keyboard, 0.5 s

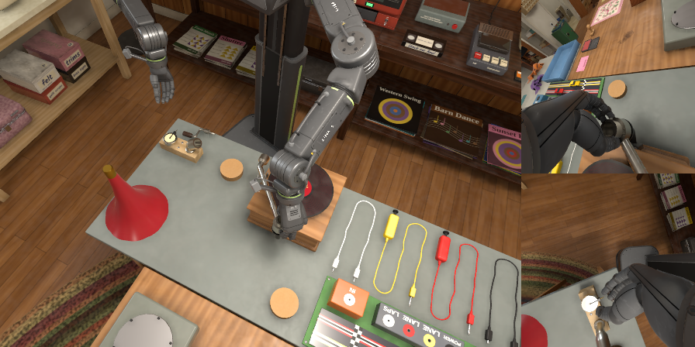R -314 816 780, 1 67 -75, -1 75 67, 19, tips 12 23 105, 18 55 106, 3 55 105, -10 55 102, -23 57 92. L 79 800 333, -11 96 25, -30 -27 92, 26, tips 9 -18 104, 20 -56 104, 4 -57 104, -9 -37 47, -18 -35 42. Base. Camera 989, 3 85 52, 100 -3 0

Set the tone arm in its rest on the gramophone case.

R> s1 L> f1 s1 z7 thumb -6 35 11 index 2 -16 3 middle 0 -16 4
